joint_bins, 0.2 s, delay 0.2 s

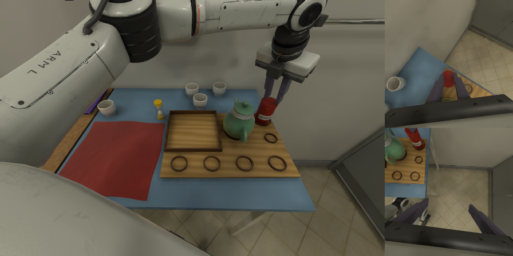R joints 126 77 -96 118 105 -99 26, 395 -338 959, 24 7 -97, 30 -95 0, 128. L joints 107 1 -100 57 99 -72 30, 622 -50 900, 33 -17 -93, -44 -90 0, 29. Torso joints 219. Base. Camera 142 32 1187, 62 27 -74, 41 -91 0

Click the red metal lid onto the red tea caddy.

128 128 128 128 128 128 128 255 128 128 128 128 128 128 128 26 128 128 128 128
